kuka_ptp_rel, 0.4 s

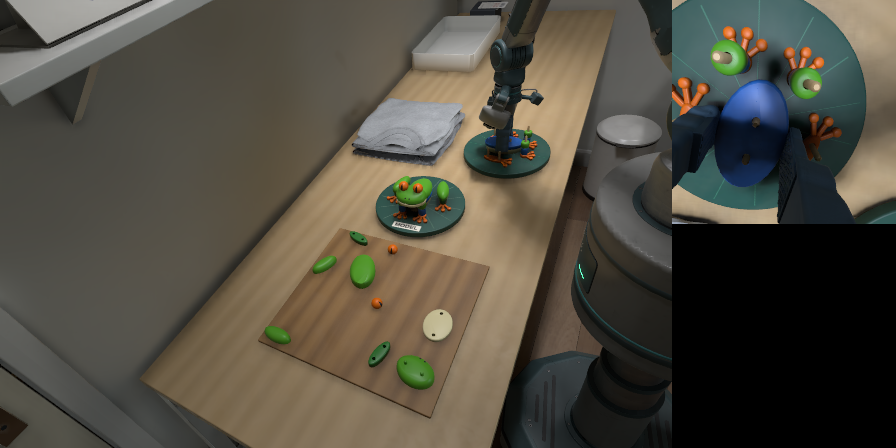R joints 52 47 109 7 28 -54, 353 -386 49, 0 8 -100, 7 99 8, 57. Torso joints 268. Base. Camera 302 673 748, 38 -65 -66, -92 -35 -18

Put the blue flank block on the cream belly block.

PTP_REL {A1 -0.08, A2 -0.06, A3 0.25, A4 -0.22, A5 -0.40, A6 0.23}
GRIP(72.0)
